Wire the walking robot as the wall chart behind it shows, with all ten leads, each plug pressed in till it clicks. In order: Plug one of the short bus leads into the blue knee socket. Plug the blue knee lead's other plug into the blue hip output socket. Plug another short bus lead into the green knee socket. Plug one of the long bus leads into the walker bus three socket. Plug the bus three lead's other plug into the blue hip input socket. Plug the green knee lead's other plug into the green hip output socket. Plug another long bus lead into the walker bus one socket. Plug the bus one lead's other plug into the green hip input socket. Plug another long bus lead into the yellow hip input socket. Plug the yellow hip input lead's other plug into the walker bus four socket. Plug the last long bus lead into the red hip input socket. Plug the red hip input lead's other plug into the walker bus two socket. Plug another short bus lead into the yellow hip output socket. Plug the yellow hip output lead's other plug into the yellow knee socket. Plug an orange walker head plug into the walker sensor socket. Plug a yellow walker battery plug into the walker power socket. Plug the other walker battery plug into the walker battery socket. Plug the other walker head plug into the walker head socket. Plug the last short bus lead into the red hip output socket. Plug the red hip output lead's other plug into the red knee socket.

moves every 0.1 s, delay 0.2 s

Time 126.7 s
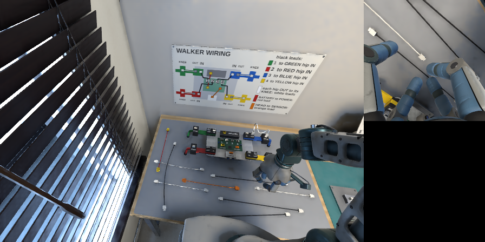C549 R586681320499600500401499514069t500430658i518500658m500518658r482500657e586557277

R500530500e500515526
R500525500e500514522
R500515499e500509512
Re500503503
hold
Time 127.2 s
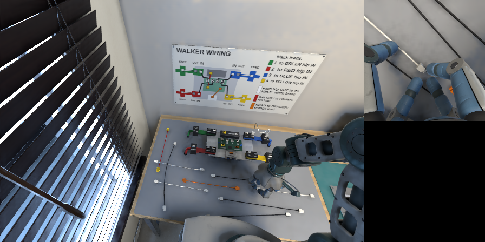C549 R586695320499600500401499514069t500430658i518500658m500518658r482500657e586564289

hold
R505504503500501499500
R509508505
R507509504500501499500
R502508501
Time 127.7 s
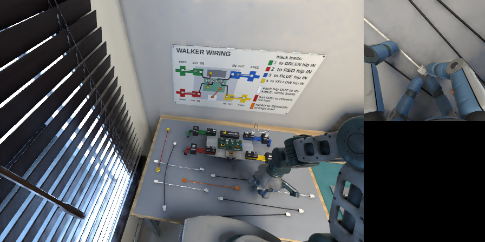C549 R588697321500600500401500515069t500430658i518500658m500518658r482500657e587566291

R499506500
R498505500
R498504501
R499504501
R499505500
